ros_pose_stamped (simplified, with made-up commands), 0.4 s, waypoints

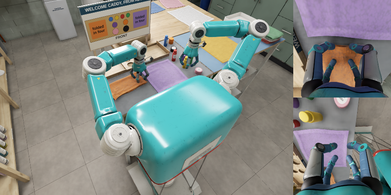R 315 -296 123, 1 1 -100, -69 73 0, 36, tips 0 -25 123, 25 0 123, 0 25 123, -25 0 123. L 453 -48 19, -1 -1 -100, -68 -73 2, 50, tips 0 32 123, 32 0 123, 0 -32 123, -32 0 123. Base. Camera -200 326 747, 53 -35 -78, -53 -85 2
right_pose: {position: {x: 0.3152, y: -0.2957, z: 0.1226}, orientation: {x: -0.371, y: 0.929, z: 0.002, w: 0.006}}
right_gripper: {position: 0.0364}
right_thumb: {thumb_x: 0.0000, thumb_y: -0.0249, thumb_z: 0.1232}
right_index: {index_x: 0.0249, index_y: 0.0000, index_z: 0.1234}
right_middle: {middle_x: 0.0000, middle_y: 0.0249, middle_z: 0.1232}
right_ring: {ring_x: -0.0250, ring_y: 0.0000, ring_z: 0.1233}
left_pose: {position: {x: 0.4528, y: -0.0484, z: 0.0192}, orientation: {x: 0.930, y: -0.368, z: -0.002, w: 0.007}}
left_gripper: {position: 0.0500}
left_thumb: {thumb_x: 0.0000, thumb_y: 0.0317, thumb_z: 0.1232}
left_index: {index_x: 0.0317, index_y: 0.0000, index_z: 0.1230}
left_middle: {middle_x: 0.0000, middle_y: -0.0316, middle_z: 0.1230}
left_ring: {ring_x: -0.0319, ring_y: 0.0000, ring_z: 0.1229}
base: {forward: 0.0000, left: 0.0000, turn_left: 0.000}

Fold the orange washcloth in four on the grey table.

right_pose: {position: {x: 0.3135, y: -0.3006, z: 0.1223}, orientation: {x: -0.371, y: 0.929, z: 0.001, w: 0.004}}
right_gripper: {position: 0.0361}
right_thumb: {thumb_x: 0.0000, thumb_y: -0.0244, thumb_z: 0.1229}
right_index: {index_x: 0.0248, index_y: 0.0000, index_z: 0.1235}
right_middle: {middle_x: 0.0000, middle_y: 0.0248, middle_z: 0.1232}
right_ring: {ring_x: -0.0249, ring_y: 0.0000, ring_z: 0.1234}
left_pose: {position: {x: 0.4524, y: -0.0478, z: 0.0162}, orientation: {x: 0.930, y: -0.368, z: -0.001, w: 0.008}}
left_thumb: {thumb_x: 0.0000, thumb_y: 0.0316, thumb_z: 0.1232}
left_index: {index_x: 0.0316, index_y: 0.0000, index_z: 0.1231}
left_middle: {middle_x: 0.0000, middle_y: -0.0324, middle_z: 0.1229}
left_ring: {ring_x: -0.0323, ring_y: 0.0000, ring_z: 0.1228}
